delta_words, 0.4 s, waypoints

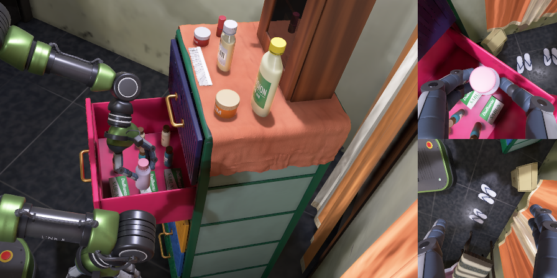R -122 967 366, 0 100 0, 100 0 2, 126, tips 0 -75 146, 12 74 147, -12 74 147. L -71 1018 703, 45 84 -30, -69 12 -71, 34, tips 0 26 145, 12 -26 146, -12 -25 146. Camera 1912, 9 77 63, 99 -11 0

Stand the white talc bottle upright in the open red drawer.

R left 1 down 24 tipaway 0 L down 23 ccw 1 close 14t500489498i500511498m500511497
